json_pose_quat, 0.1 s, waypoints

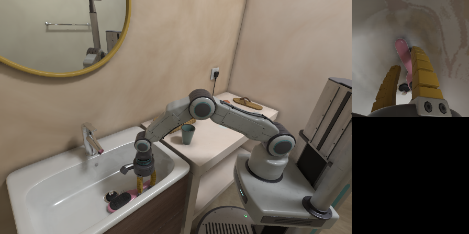R 574 22 753, 0 0 -100, -69 72 0, 50. Camera 465 612 1446, -1 -87 -49, -100 -3 7
{"arm": {"position": [0.574, 0.022, 0.753], "rotation": [0.000, -0.373, 0.928, 0.000], "gripper": 0.050}}

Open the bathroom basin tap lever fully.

{"arm": {"position": [0.597, 0.023, 0.845], "rotation": [0.083, -0.394, 0.915, -0.034], "gripper": 0.055}}
